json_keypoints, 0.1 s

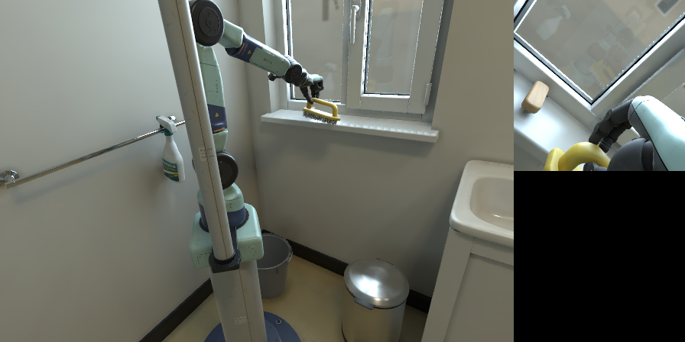R 383 -414 1056, 23 -33 -92, 68 -62 39, 17, tips 16 31 123, 23 64 125, 6 63 125, -10 43 56, -22 42 51. Camera -760 -73 1329, 89 -6 -44, -12 -99 -10
{"arm": {"points": [354.6, -375.3, 1165.5, 370.0, -402.9, 1048.3, 395.2, -426.1, 1063.0], "thumb": [15.7, 31.4, 123.3], "index": [22.6, 63.9, 124.9], "middle": [6.1, 63.5, 124.7], "ring": [-9.9, 42.9, 56.0], "little": [-22.0, 41.8, 50.7]}}

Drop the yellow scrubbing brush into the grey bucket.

{"arm": {"points": [339.9, -327.8, 1134.1, 358.5, -355.2, 1018.3, 373.9, -369.9, 1026.4], "thumb": [17.5, 61.1, 110.4], "index": [20.8, 46.9, 118.2], "middle": [5.9, 49.8, 118.6], "ring": [-10.0, 43.2, 56.0], "little": [-21.6, 41.8, 50.5]}}
